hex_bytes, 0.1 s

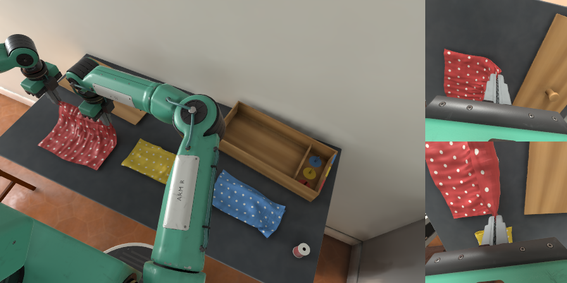R -319 750 525, -1 100 -2, 39 2 92, 2. L -511 749 610, 0 100 0, 40 0 92, 2. Base. Camera 1706, 4 85 52, 100 -5 0

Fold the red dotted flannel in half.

8067FF7F7800800800FFF800800800800800800FFF800800800
